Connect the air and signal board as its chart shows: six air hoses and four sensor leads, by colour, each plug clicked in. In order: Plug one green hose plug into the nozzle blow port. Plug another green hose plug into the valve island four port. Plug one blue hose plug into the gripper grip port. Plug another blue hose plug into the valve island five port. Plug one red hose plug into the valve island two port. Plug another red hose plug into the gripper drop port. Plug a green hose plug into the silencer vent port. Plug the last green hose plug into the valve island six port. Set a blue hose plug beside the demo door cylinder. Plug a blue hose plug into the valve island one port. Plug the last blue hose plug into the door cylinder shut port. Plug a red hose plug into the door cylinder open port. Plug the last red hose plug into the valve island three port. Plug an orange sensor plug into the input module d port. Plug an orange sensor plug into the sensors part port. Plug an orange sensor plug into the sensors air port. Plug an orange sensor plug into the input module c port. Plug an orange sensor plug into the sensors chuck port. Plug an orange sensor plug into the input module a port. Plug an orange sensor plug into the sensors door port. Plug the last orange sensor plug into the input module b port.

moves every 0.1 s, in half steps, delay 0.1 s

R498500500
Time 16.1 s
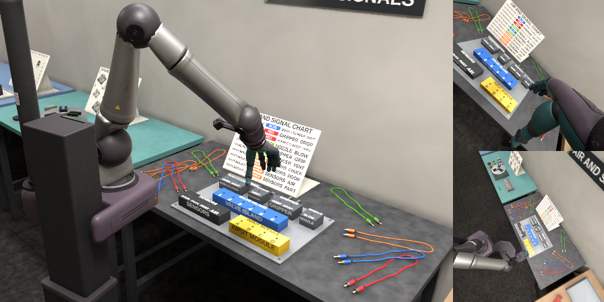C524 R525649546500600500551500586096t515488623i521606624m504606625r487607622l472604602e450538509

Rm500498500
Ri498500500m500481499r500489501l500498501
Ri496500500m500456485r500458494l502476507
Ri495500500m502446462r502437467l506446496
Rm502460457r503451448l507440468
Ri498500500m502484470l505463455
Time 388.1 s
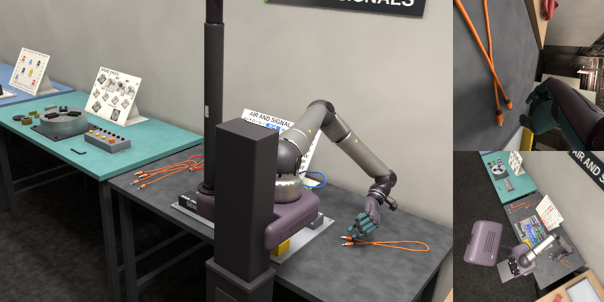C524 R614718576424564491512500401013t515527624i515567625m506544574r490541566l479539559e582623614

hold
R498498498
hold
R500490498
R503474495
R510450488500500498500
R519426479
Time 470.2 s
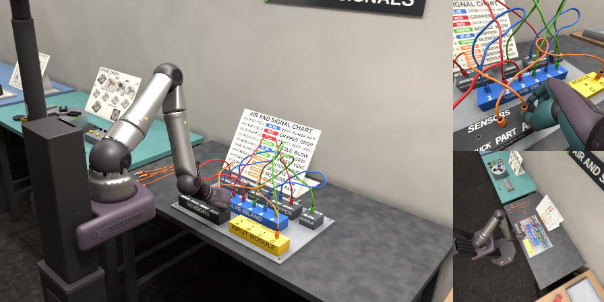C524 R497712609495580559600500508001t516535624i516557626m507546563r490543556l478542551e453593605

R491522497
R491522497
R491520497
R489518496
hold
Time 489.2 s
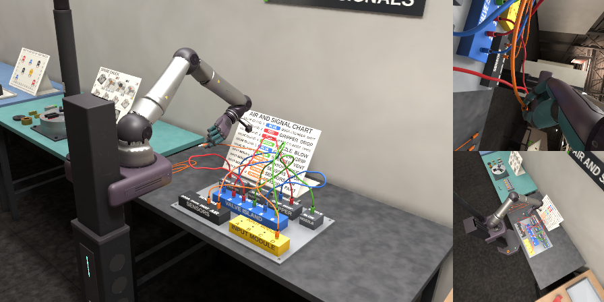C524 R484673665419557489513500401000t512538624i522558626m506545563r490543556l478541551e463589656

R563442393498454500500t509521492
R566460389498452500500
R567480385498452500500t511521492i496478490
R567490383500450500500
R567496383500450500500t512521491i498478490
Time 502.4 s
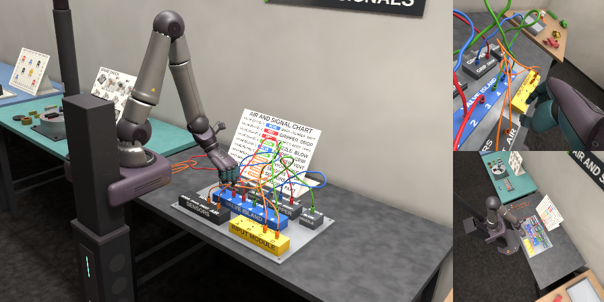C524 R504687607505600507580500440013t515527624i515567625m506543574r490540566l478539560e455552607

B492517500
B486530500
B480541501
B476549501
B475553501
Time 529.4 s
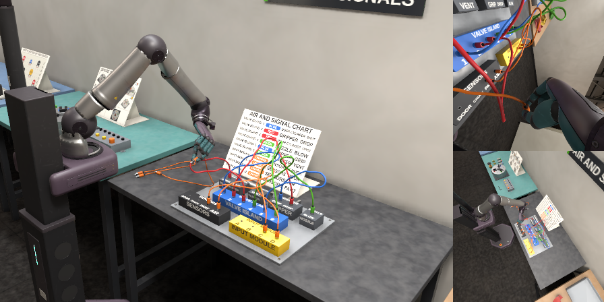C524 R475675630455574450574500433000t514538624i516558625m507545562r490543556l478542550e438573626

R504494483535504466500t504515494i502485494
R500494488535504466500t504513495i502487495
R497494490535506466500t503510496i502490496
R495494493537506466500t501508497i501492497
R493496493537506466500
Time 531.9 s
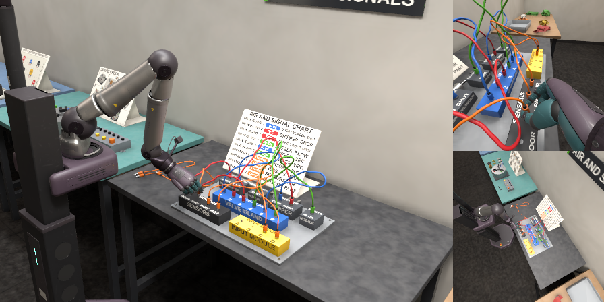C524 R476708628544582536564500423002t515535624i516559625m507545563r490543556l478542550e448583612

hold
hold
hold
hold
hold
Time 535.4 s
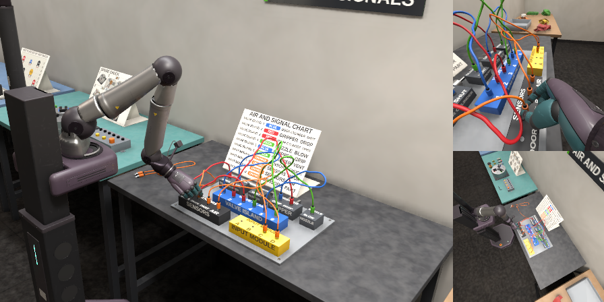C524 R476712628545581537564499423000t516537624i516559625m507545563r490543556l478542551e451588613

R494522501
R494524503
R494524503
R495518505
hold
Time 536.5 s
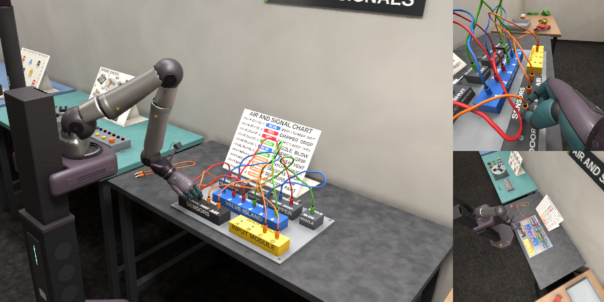C524 R476713628545581536564499423000t517537623i517559625m507545563r490543556l478542551e453590614

R498500500
R500494498
R500494498
hold
R498496498t503525489i504475488m500500499l500500499
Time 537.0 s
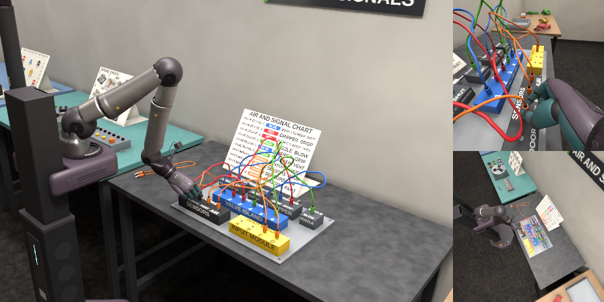C524 R476713628545582536564499423000t516537624i516559625m507545563r490543556l478542551e452589613

Rt502519493i503480492r500501499
Rt503523491i504477490
R498496498t503527488i504474488
Rt502514495i503486495
Rt501500500i501500500r500499500
Rt500498500i500502500
Rt500496500i499504500
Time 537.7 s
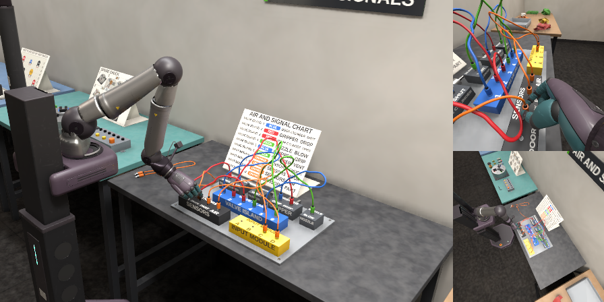C524 R476713628544582536564500423002t516536624i516560625m507545562r490543555l478542550e452589613

Rt500492500i499506500m500500502r500499502l500499501
Rm500500504r500499503l501499503
Ri500502500m500499508r500498507l501498506
Rt500499500m500497506l501499504
R495490497i500499500m499500504
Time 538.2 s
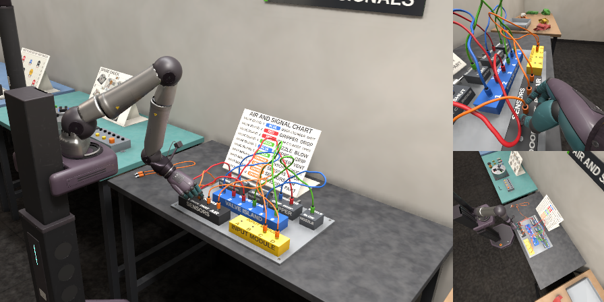C524 R476712628545582536564499423013t515527624i515567626m507545566r490541559l478540554e452589613

R489474492m499501503r500500502l500500502
R481446485m500501503r500500502
R477416479r500500502e437410473
R477398483498496500500m500500502r500500502l501500502e411390471
R483396495494488501500
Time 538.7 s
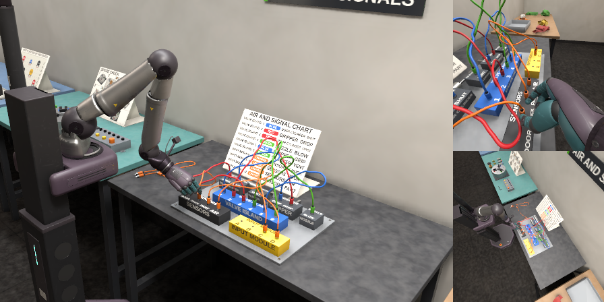C524 R474705626545582536564499423012t515528624i516566626m506544572r490540564l478539557e446580611

R485414508490476502500
R485438519486468500500l500500501
R482462525482462499500
R482480529481458497500
R480490531481458497500
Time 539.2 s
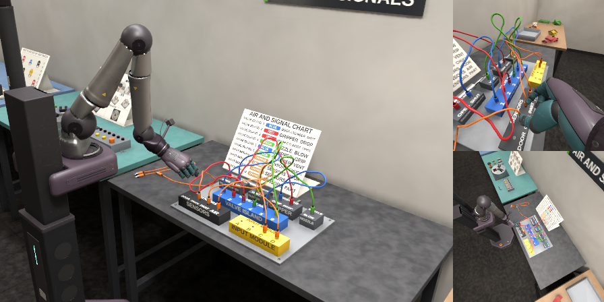C524 R470688628538585537576494435012t515528624i516566626m506544574r490540566l479539559e428562609

R481496533481458495500
R479498536481458495500
R477498536483456493500
R477498534485456492500
R477498534484456490500
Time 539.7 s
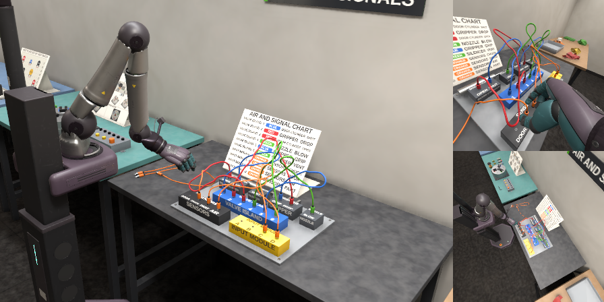C524 R466687635530589535591484463012t515528624i516566626m506544574r490540566l479539559e426561611

R477498536486458488500
R475500536486458488500
R475500536488458488500
R475500536488456488500
R477498534490456487500
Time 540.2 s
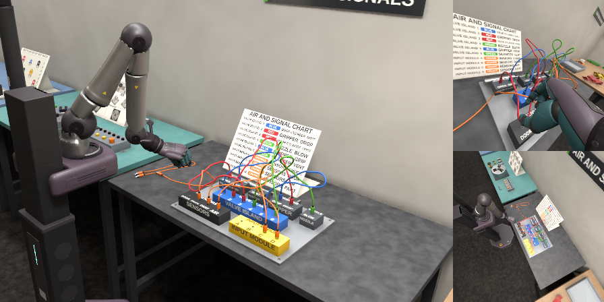C524 R461687643526591534596474495012t515528624i516566626m506544574r490540566l479539559e428563613

R477498534490456487500
R477498534492458487500e514510496
R477500534492456485500
R477500534492456485500
R477500532494456485500
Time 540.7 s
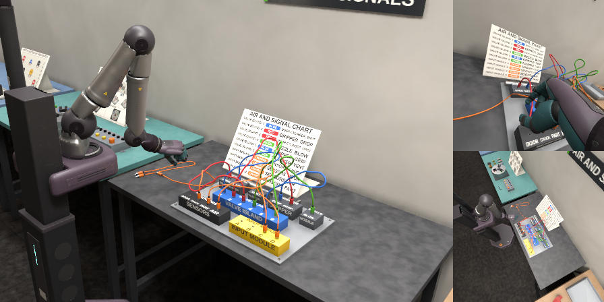C524 R456687651524591534590466528012t515528624i516566626m506544574r490540566l479539559e431564613

R477498534494456487500
R477498532496456486500
R477500532496456486500
R477500532496456486500
R477500532496458486500
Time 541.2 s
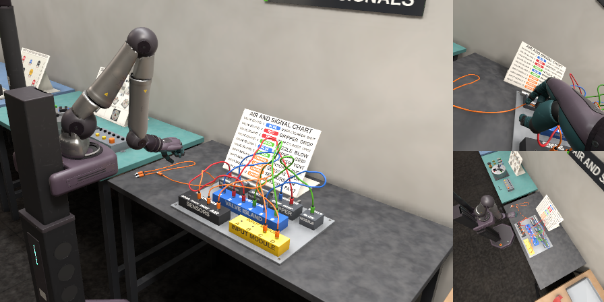C524 R451687658522590537572459556012t515528624i516566626m506544574r490540566l479539559e433566613

R478500530498460486500
R480500525498464488500
R485498521498468490500
R489498518499474492500
R490498514499480494500
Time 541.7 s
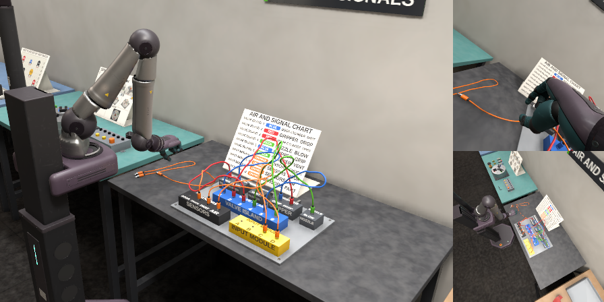C524 R447687664519589541550455575012t515528624i516566626m506544574r490540566l479539559e434567614

R493498509499486496500
hold
hold
R498500498
hold
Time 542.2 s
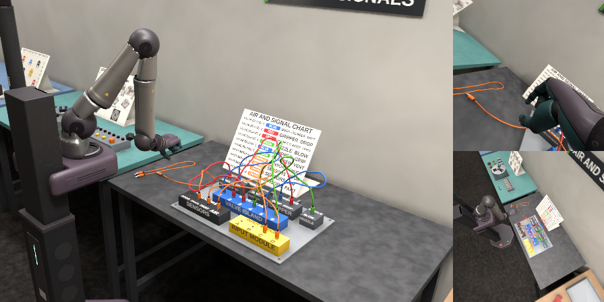C524 R446687667517589542541455579012t515528624i516566626m506544574r490540566l479539559e434567614

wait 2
B500499500
B500491500
B499476500
B499460500
B499451500
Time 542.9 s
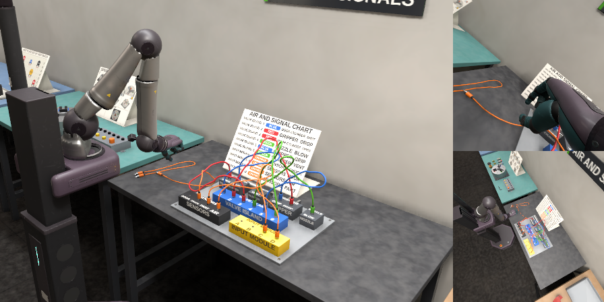C524 R450687663518589542540455580012t515528624i516566626m506544574r490540566l479539559e437567611

B499449500
B499456500
B500470500
R494498503500500500500 B500487500
hold
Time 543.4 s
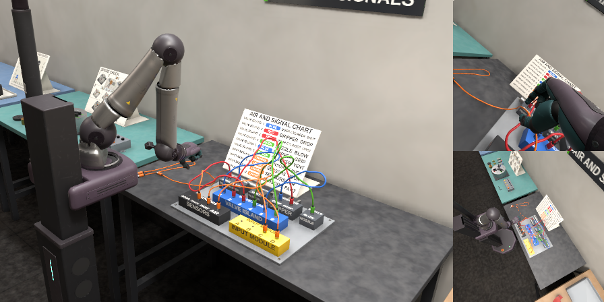C524 R468687646517589542541455579012t515528624i516566626m506544574r490540566l479539559e454567595

hold
hold
hold
hold
hold
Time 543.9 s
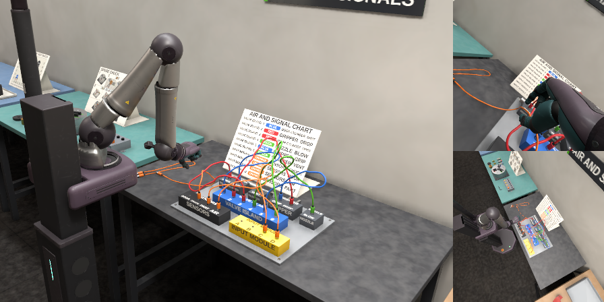C524 R467687647517589542541455579012t515528624i516566626m506544574r490540566l479539559e454567594

hold
R495498505500494498500
R491500509499486496500
R487500518499474492500
R483500523498466490500
R480498527500460488500
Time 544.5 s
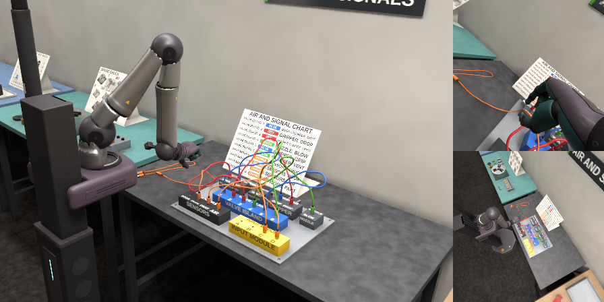C524 R466687648516589543534454582012t515528624i516566626m506544574r490540566l479539559e455567595

R478498530500456488500
R477500532500454486500
R477500532500454486500
R479500534500454486500
R479498534500454488500
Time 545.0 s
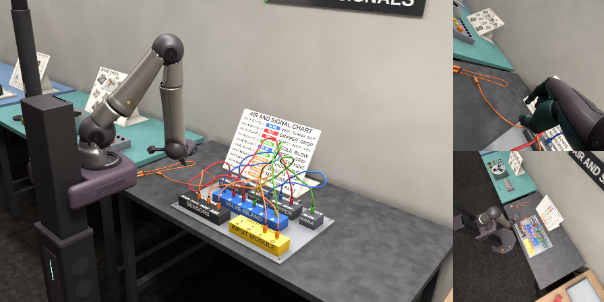C524 R461687655511588546503453588012t515528624i516566626m506544574r490540566l479539559e455568597

R477498534500454488500
R477498532500456488500
R477500532502456488500
R479500532502456488500
R479500534502454486500
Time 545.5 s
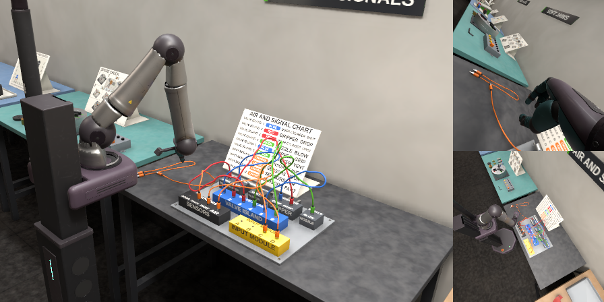C524 R457687663503587549470454584012t515528624i516566626m506544574r490540566l479539559e455569601

R479498534502454486500
R477498534504456485500
R477498534504456487500
R477500534504456487500
R477500534504456485500
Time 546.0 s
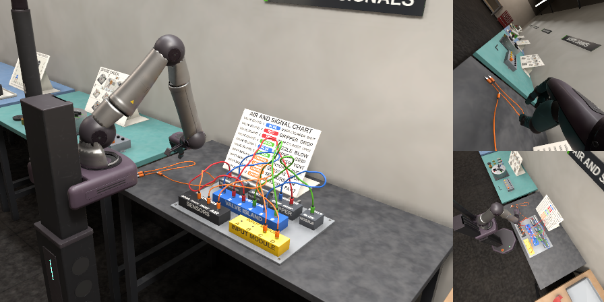C524 R452687670496586550440458568012t515528624i516566626m506544574r490540566l479539559e455570608

R477498534504456485500
R477498534506456485500
R477500534506456487500
R477500534508456487500
R477502534508456487500
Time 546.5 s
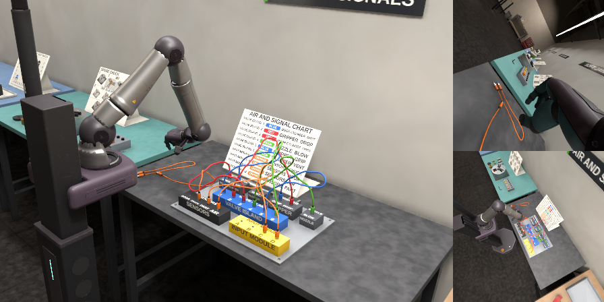C524 R447687678488586550417464543012t515528624i516566626m506544574r490540566l479539559e453573615

R477504534508456485500
R477508534510456486500
R477510536510456486500
R477514536512456486500e502530538
R475518536512456486500
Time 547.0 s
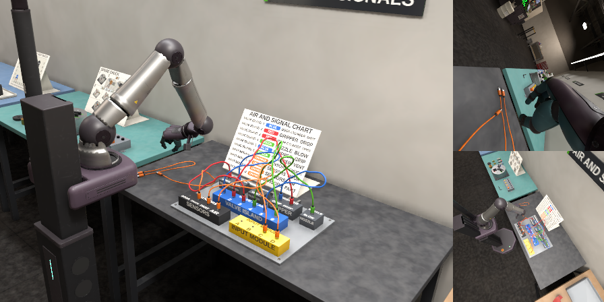C524 R442689686480584551405471511012t515528624i516566626m506544574r490540566l479539559e452576624

R475522536514456488500
R475524536515458490500
R477526536515458490500
R477524536517458489500
R479526534517458491500
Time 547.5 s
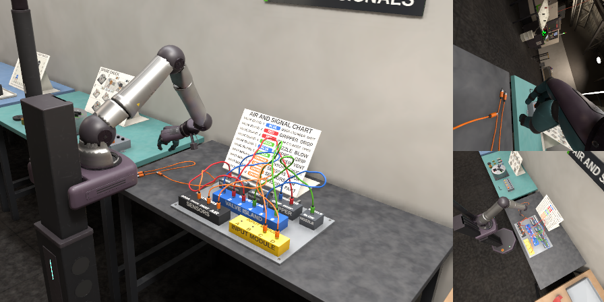C524 R437693694471581551404480478012t515528624i516566626m506544574r490540566l479539559e452584632

R480528531517458493500
R480530531519458493500
R480532531519458495500
R482536531520458497500
R484542529520458499500e484562553
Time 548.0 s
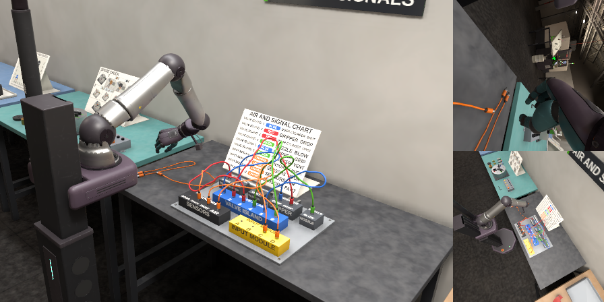C524 R432699701460576551415490448012t515528624i516566626m506544574r490540566l479539559e451593641

R488550524518460499500e475566559
R489556518516464500500e470568557
R492562511512474500500e471568551
R497564505508482501500e474564542
R498556500
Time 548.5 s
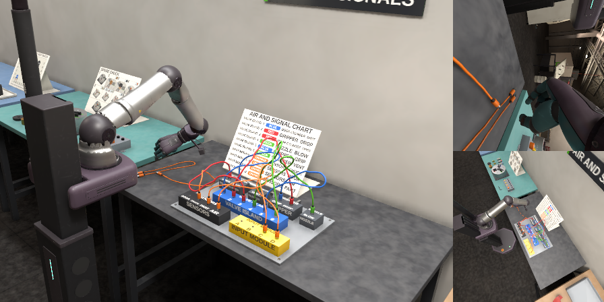C524 R429710707446570547433499426012t515528624i516566626m506544574r490540566l479539559e447606652

R500542498
R499524496502500500500
hold
R502502498
hold
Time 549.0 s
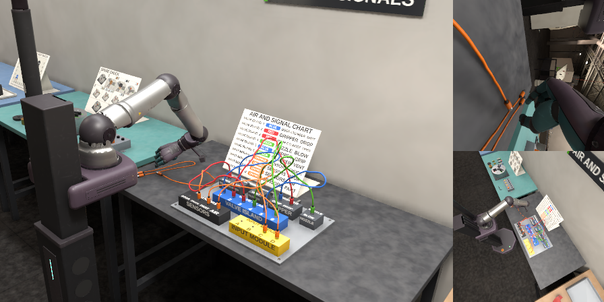C524 R429719707444569546436500423012t515528624i516566626m506544574r490540566l479539559e445614656

hold
hold
R501512496505498505500t500503499i500497499
R503526493510498511500t500508498i500491498m500500499r500500498l500500499
R505540493513498516500t500503499i500497499m500499500r500499500l501500500
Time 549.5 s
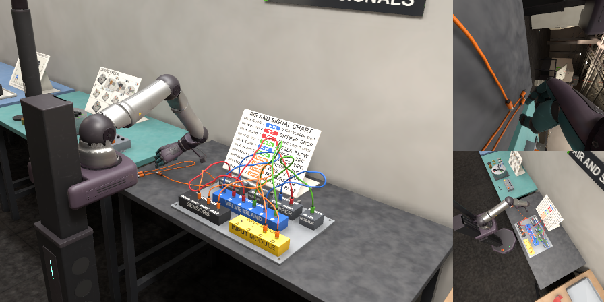C524 R429720707443568547437500423010t515529624i516564625m506544574r490540566l479539559e446614656

R505546493515498518500t501507498i501493498m500500498r500500498l500500498
R501542494510498515500t499496501i499504501m500500501r500500501l500500501
R501536496507498507500
R500526498t499495502
R500518498
